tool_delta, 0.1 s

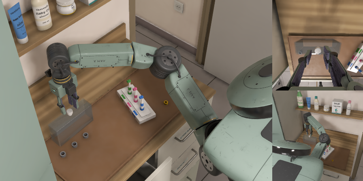R -254 1103 931, 0 100 0, 66 0 75, 38. Base. Camera 1260, 0 74 67, 100 0 0

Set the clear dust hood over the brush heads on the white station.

R500501516 B500500500
